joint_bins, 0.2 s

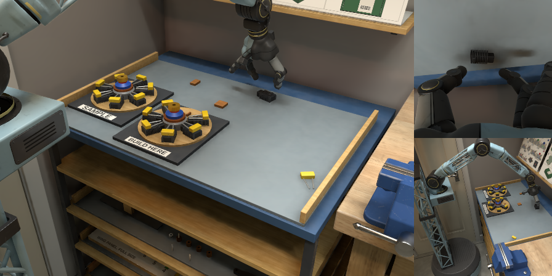R joints 25 56 7 79 -9 28 -87, 884 -307 84, 30 -9 -95, 31 95 0, 71, tips 0 -48 175, 30 125 157, 0 46 178, -30 124 157. Torso joints 659. Camera -413 -760 718, 75 39 -54, 46 -89 0

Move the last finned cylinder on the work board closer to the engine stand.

127 129 127 128 130 127 126 121 128 128 128 128 128 128 128 128 128 128 128 128 127
